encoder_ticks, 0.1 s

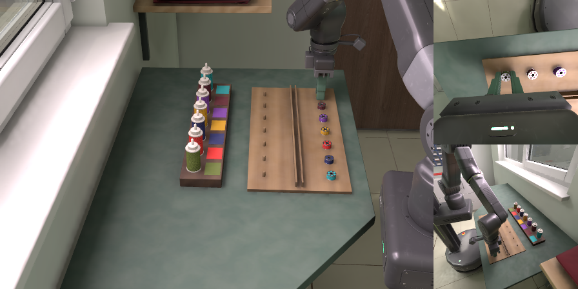R joints 57 57 77 0 46 -63, 310 -507 21, 0 0 -100, -11 99 0, 20. Torso joints 414. Camera 308 893 813, 16 -81 -57, -98 -18 -2
2697,2698,2918,2046,2577,1328,20,414

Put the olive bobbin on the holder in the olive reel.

2695,2681,2920,2046,2593,1331,17,414
